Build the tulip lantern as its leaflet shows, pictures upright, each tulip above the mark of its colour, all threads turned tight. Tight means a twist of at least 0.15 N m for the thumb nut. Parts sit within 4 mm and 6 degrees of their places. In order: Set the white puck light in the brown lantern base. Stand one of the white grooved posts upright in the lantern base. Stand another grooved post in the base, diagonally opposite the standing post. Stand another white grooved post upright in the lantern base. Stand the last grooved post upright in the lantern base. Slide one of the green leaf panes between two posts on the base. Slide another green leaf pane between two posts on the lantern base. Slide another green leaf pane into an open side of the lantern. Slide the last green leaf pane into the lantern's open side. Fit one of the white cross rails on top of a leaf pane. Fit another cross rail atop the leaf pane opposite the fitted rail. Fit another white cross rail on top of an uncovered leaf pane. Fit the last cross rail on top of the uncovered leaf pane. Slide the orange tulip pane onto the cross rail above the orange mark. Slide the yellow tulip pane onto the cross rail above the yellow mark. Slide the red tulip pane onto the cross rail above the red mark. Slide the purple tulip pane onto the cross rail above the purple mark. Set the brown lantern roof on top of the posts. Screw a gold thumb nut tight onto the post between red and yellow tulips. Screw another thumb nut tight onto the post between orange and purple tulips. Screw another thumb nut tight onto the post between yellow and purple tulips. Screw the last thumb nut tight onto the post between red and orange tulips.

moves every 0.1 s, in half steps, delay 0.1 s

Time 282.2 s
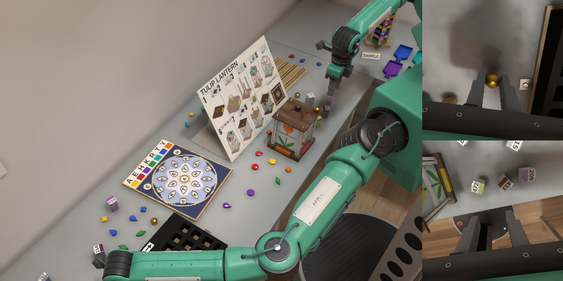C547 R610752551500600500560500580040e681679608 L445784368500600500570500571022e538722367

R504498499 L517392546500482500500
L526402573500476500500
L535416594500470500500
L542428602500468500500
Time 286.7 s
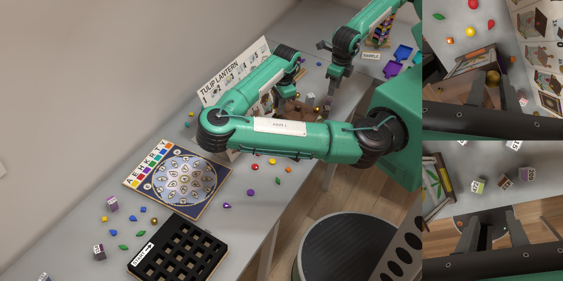C547 R611752551500600500560500580040e680679608 L557750520500600500463500593022e503697445

L502508499
L504508501
L504508501
hold
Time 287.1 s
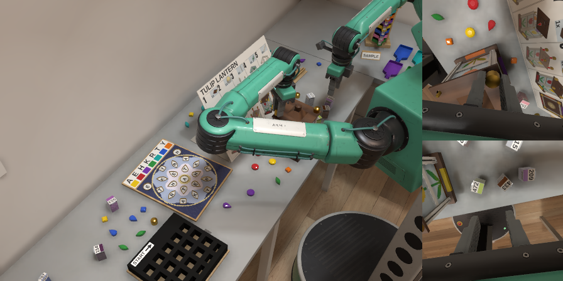C547 R611752551500600500560500580040e680679608 L557752520500600500463500593022e503698445

L502500499
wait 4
L502500499
L502502499
hold
hold
L502502499500534500500
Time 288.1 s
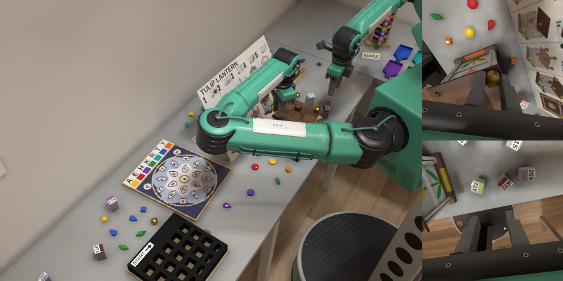C547 R611752551500600500560500580040e680679608 L557752520500600500463500593022e503698445

L502502499500568500500
L502502499500590500500e499504502
L502502499498602499500
L502502499498608499500
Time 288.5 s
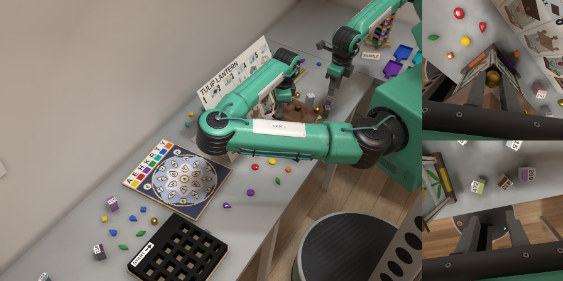C547 R611752551500600500560500580040e680679608 L557752520500600500515500599022e503699445

L502502499500610500500e499508502
L502502499500610500500
L502502499498610499500
L502502499498610499500e499508504
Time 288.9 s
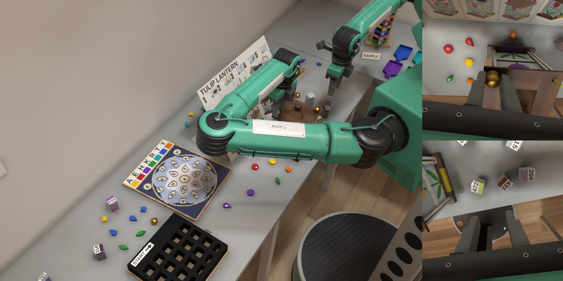C547 R611752551500600500560500580040e680679608 L557752520500600501582500557022e502701445

L502502499500608500500
L502502499500608500500
L502502499498610499500e498502499
L502502501499610498500
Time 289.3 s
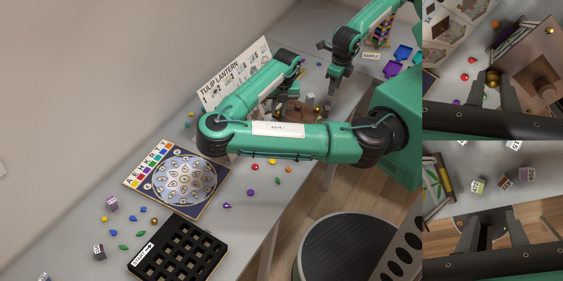C547 R611752551500600500560500580040e680679608 L557752520500600501598500479022e502701445

L502502501499610498500
L502502499501610498500
L502502499501608498500e500504500
L502502499500610500500
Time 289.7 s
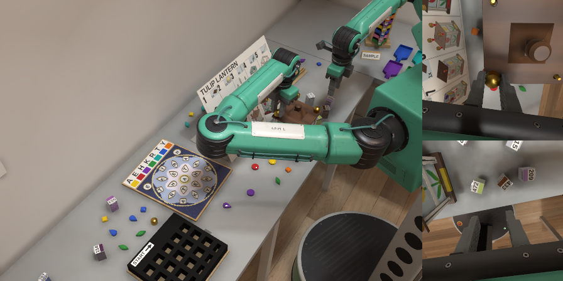C547 R611752551500600500560500580040e680679608 L557752520501600501552500415022e502702445

L502502499500610500500
L502502499498610499500
L502502499498610499500e500504506
L502502499498610499500
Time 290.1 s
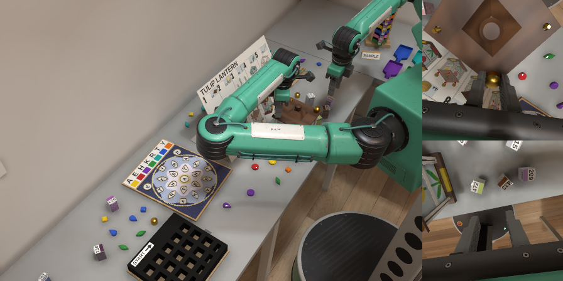C547 R611752551500600500560500580040e680679608 L557752521500600501473501404022e502704445

L502502499498608499500
L502502499498608499500
L502502499498608499500e499504504
L502502499498610499500
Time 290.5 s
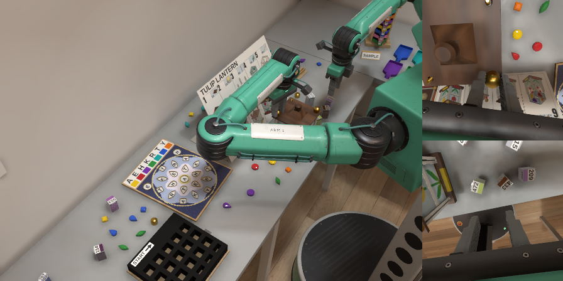C547 R611752551500600500560500580040e680679608 L557752521501600500412501453022e502705446

L502502499500608500500
L502502499500596500500
L502502499498576499510e499502504
L502502499500516500509
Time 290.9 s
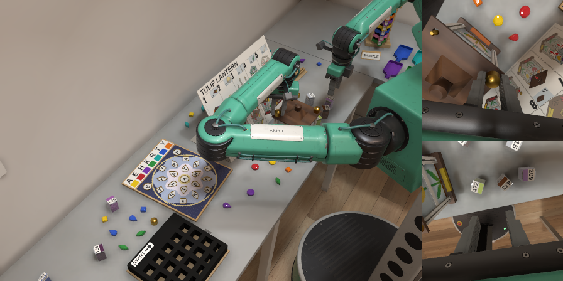C547 R611752551500600500560500580040e680679608 L557752520500600500403500526022e502706446

L502502499500452500500
L502498499500412500500
L502496501499394502500e499494502
L502498501499388502500
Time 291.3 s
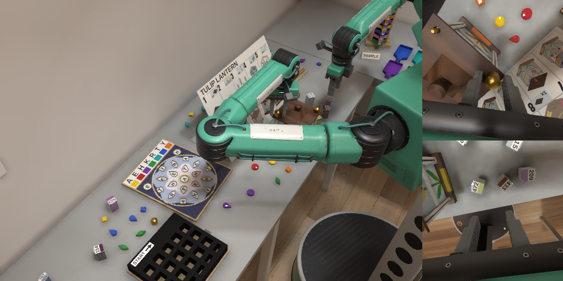C547 R611752551500600500560500580040e680678608 L557753520501600500401501487031e502705446

L502498499499388502500e500494500
L502498499502388501500
L502498499502388501500e501492496
L502498501500388500500
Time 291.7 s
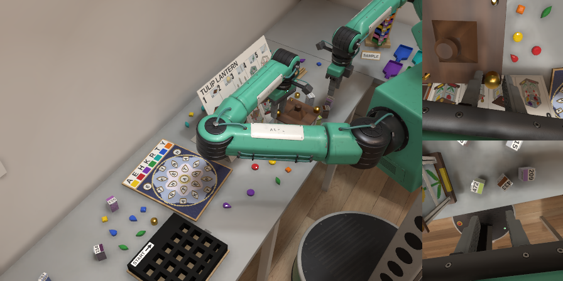C547 R611752551500600500560500580040e681679608 L557753520501600500444501417031e502704445

L502498501499388502500
L504498501499388502500
L504498499500388500500e500494500
L502498499502388501500
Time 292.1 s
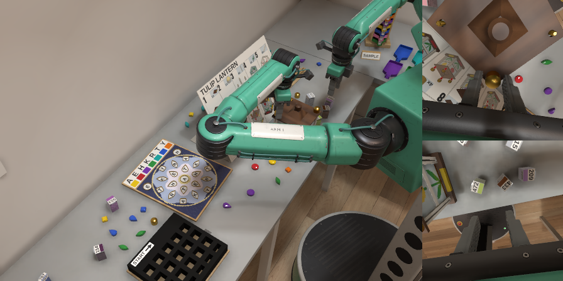C547 R611752551500600500560500580040e681679608 L557753521501600500526500403031e502703445

L502498499501388502500
L502500499499388502500e501492504
L502498501500388500500
L502496501500386500500
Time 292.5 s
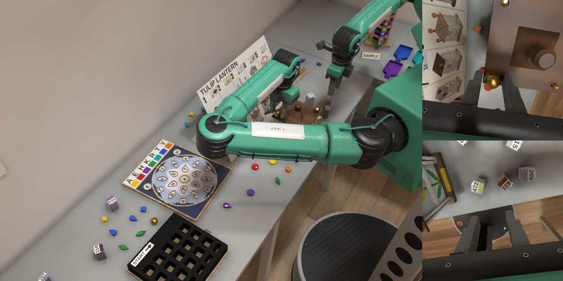C547 R611752551500600500560500580040e680679608 L557753520500600500589500455031e502701445

L502498499499388502500
L502498499499388502500e501492504
L502498499501386502500
L502498499501388502500
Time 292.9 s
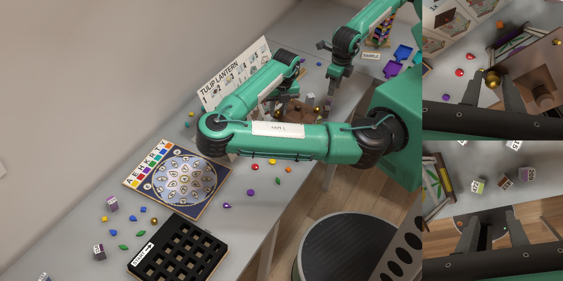C547 R611752551500600500560500580040e680679608 L557753520500600500593500538031e502700445

L502498499500388500500e501494502
L502498501500388500500
L502498501499388502500
L502498499499388502500
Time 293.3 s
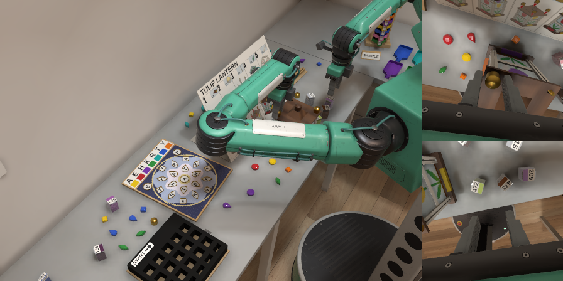C547 R611752551500600500560500580040e680679608 L557753520500600500542500591031e503699445

L502498499500390500500e501494502
L502498499500402500500
L504498499500420500500
L504500499500454500500
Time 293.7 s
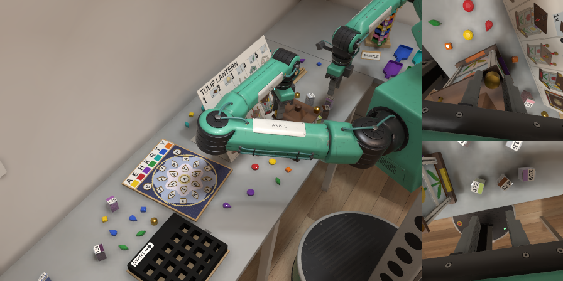C547 R611752551500600500560500580040e680679608 L557753520500600500464500593031e503698445

L502498499499484502500
L502498499
hold
hold
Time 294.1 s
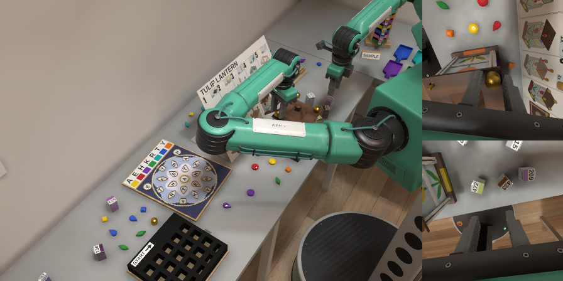C547 R611752551500600500560500580040e680679608 L557753520500600499445500584031e503698445

hold
hold
L502500499
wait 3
L502498501500534500469e500494500
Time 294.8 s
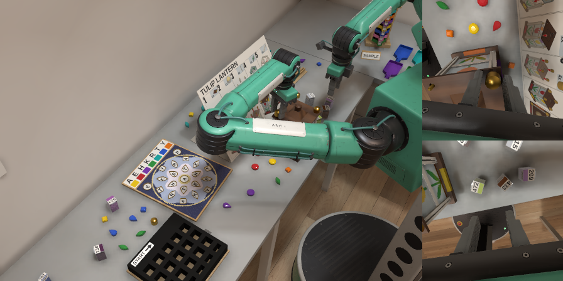C547 R611752551500600500560500580040e680679608 L557753520500600499445500584031e503699445

L502498501501568498500
L502498499501592498500
L502498499500606500500
L502498499500610500500e499502502
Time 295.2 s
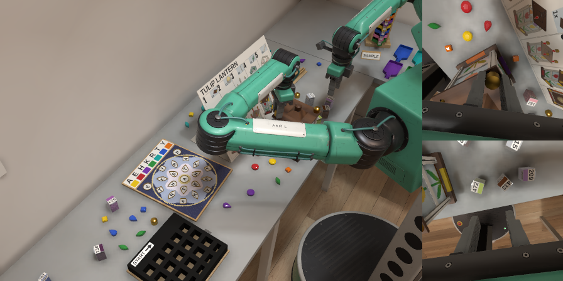C547 R611752551500600500560500580040e681679608 L557753520500600500496500600022e503699445

L502498499500612500500
L502498499500612500500
L502498499498612499500
L502498499498612499500e499506504
